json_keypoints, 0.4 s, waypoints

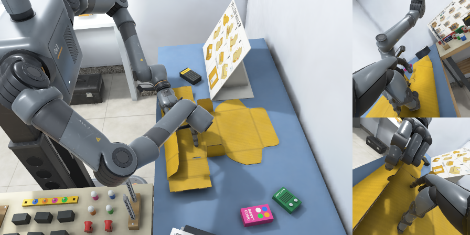R 503 -9 15, 0 4 -100, 3 100 4, 69, tips 17 -14 120, 28 99 125, 6 44 75, -13 40 67. L 412 10 61, 17 -51 -84, -27 80 -54, 35, tips 17 -12 113, 27 -83 116, 6 -44 75, -13 -40 67. Base. Camera 456 -791 932, -2 69 -72, 100 -5 -8
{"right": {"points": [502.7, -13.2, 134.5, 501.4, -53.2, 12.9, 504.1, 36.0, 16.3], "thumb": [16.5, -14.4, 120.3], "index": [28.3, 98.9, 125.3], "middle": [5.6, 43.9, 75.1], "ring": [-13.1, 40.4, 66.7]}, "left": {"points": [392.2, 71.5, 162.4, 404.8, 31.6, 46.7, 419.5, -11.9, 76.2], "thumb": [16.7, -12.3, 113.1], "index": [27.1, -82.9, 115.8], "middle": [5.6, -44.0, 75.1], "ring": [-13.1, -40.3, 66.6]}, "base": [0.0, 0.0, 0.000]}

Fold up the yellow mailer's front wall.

{"right": {"points": [502.0, -15.2, 118.3, 500.3, -52.4, -1.7, 502.7, 21.9, -1.7], "thumb": [17.2, -15.0, 120.1], "index": [26.7, 87.8, 127.2], "middle": [5.6, 43.9, 75.2], "ring": [-13.2, 40.6, 66.6]}, "left": {"points": [409.0, 74.5, 144.9, 417.2, 36.6, 27.8, 428.9, -10.7, 57.9], "thumb": [14.7, -10.1, 114.1], "index": [27.3, -83.4, 115.8], "middle": [5.6, -44.0, 75.3], "ring": [-13.2, -40.4, 66.3]}}
